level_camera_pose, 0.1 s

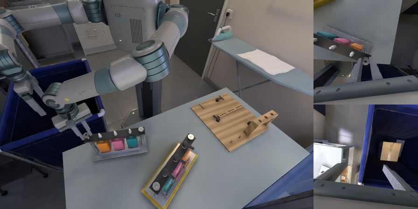R -598 560 505, 0 100 0, -46 0 89, 128. L -329 595 344, 0 100 0, -77 1 -64, 25. Base. Camera 789, 1 74 67, 100 -1 0
R350640376500600500454500589128 L418649336500600500423501436025 B500500500

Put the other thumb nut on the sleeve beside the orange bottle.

R351640376500600500454500589128 L418652336500600500423500436020
